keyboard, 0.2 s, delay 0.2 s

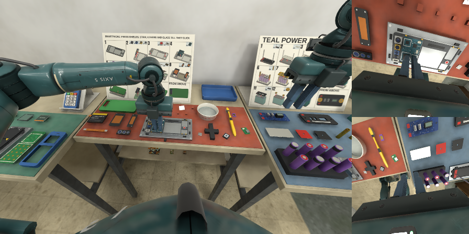R 336 227 300, 0 100 0, 100 0 -8, 20. L -67 355 333, 0 100 0, 100 0 -8, 8. Base. Camera 386, 0 68 73, 100 0 0

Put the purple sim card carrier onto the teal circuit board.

R> a18 f24 w29 z4 L> a26 r18 w2
